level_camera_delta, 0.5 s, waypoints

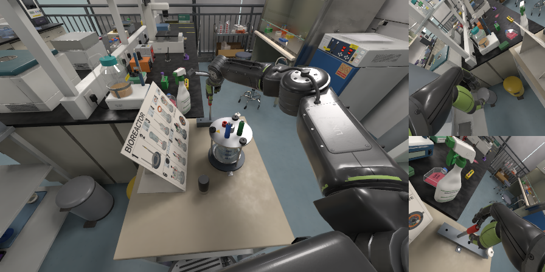R 29 404 652, -1 100 2, -8 -2 100, 26, tips 15 26 124, 24 68 126, 6 67 125, -10 40 66, -21 39 60. L -475 157 207, -1 100 0, 25 0 -97, 32, tips 15 -23 124, 21 -71 125, 4 -70 125, -12 -71 121, -27 -72 109. Base. Head -15 46. Camera 582, 0 72 69, 100 0 0

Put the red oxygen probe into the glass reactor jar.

R500500500500500500474t500515498i499490499m500492499r500500499l500500499 L500500500500500500501t501500500l500500500 B500500500 E501500
